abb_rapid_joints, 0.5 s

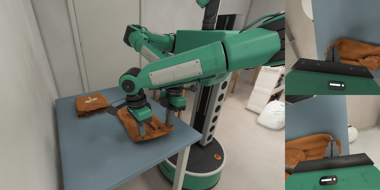R joints 102 -11 -106 83 97 -70 96, 500 216 75, 11 6 -99, 7 100 7, 3. L joints 108 32 -122 88 -70 76 44, 629 210 72, -12 6 -99, -8 -100 -5, 2. Torso joints 533. Base. Camera 845 564 433, -47 -76 -44, -85 52 0
T_ROB_R: MoveAbsJ [101.6,-11.1,-106.5,82.6,97.2,-69.8,96.4], vmax, fine, tool0;
T_ROB_R: g_MoveTo 2.7;
T_ROB_L: MoveAbsJ [107.7,31.6,-121.8,87.9,-70.5,76.1,43.8], vmax, fine, tool0;
T_ROB_L: g_MoveTo 2.4;
Set_torso [532.6];
Set_base [0.0,0.0,0.0];

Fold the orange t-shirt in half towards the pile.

T_ROB_R: MoveAbsJ [104.7,-1.2,-103.7,93.8,97.1,-67.7,97.6], vmax, fine, tool0;
T_ROB_R: g_MoveTo 5.1;
T_ROB_L: MoveAbsJ [111.1,24.8,-121.0,86.9,-68.3,80.7,49.0], vmax, fine, tool0;
T_ROB_L: g_MoveTo 0.3;
